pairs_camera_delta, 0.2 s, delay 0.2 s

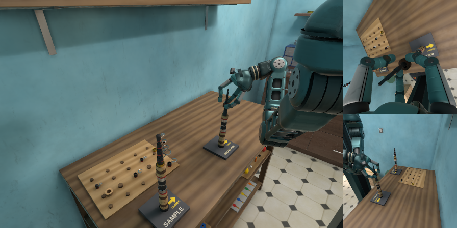R 235 -51 825, -51 74 43, 83 55 5, 28, tips 0 -20 151, 20 11 151, -21 12 152. Base. Camera 625, -3 -87 -49

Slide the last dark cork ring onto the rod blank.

position x=+1 y=+30 z=+18 rotation rx=-1.1 ry=+0.3 rz=+0.5 grip=-10 thumb thumb_x=+0 thumb_y=+2 thumb_z=+0 index index_x=-6 index_y=-3 index_z=-2 middle middle_x=+6 middle_y=-3 middle_z=-2 | base forward=+0 left=+0 turn_left=+0.0
